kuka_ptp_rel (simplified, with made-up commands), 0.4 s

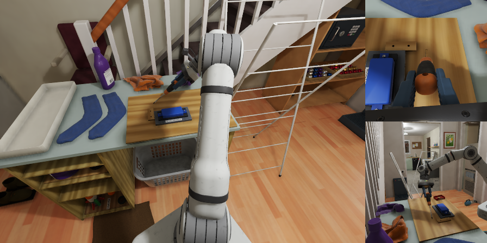R joints 39 36 80 46 83 54, 607 -237 131, 31 67 -67, 94 -34 10, 27. Torso joints 323. Camera -7 106 567, 60 -38 -70, -53 -85 0

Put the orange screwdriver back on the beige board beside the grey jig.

PTP_REL {A1 0.61, A2 1.40, A3 0.81, A4 1.47, A5 -0.53, A6 4.51}
GRIP(24.9)
